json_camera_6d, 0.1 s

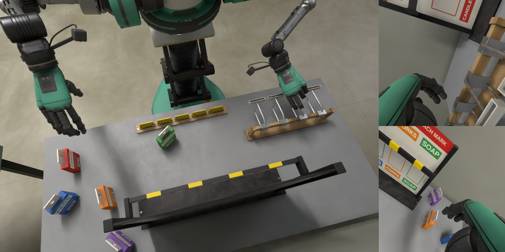R -300 -40 583, 3 39 92, 22 90 -38, 96, tips 15 -12 123, 21 106 124, 4 106 125, -13 107 122, -28 104 102. L 409 -100 822, 62 45 64, -5 -79 61, 45, tips 15 -17 124, 24 -77 125, 6 -77 125, -10 -40 66, -21 -39 60. Base. Camera 1605, -3 -39 -92
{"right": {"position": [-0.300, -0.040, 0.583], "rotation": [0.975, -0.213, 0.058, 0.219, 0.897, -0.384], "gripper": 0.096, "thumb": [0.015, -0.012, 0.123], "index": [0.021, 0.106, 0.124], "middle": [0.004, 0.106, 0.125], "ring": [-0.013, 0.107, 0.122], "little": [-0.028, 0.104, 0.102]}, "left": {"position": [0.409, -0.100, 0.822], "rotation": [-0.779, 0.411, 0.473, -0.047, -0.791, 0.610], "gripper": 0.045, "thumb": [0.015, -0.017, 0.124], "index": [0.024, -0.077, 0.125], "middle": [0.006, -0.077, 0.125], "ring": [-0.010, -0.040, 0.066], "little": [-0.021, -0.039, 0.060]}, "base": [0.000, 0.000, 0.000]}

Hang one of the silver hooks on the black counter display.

{"right": {"position": [-0.300, -0.039, 0.584], "rotation": [0.975, -0.213, 0.058, 0.219, 0.897, -0.384], "gripper": 0.096, "thumb": [0.015, -0.012, 0.123], "index": [0.021, 0.106, 0.124], "middle": [0.004, 0.106, 0.125], "ring": [-0.013, 0.107, 0.122], "little": [-0.028, 0.104, 0.102]}, "left": {"position": [0.420, -0.063, 0.826], "rotation": [-0.777, 0.411, 0.477, -0.052, -0.797, 0.602], "gripper": 0.038, "thumb": [0.015, -0.021, 0.124], "index": [0.024, -0.072, 0.125], "middle": [0.006, -0.072, 0.125], "ring": [-0.010, -0.040, 0.066], "little": [-0.021, -0.038, 0.059]}, "base": [0.000, 0.000, 0.000]}
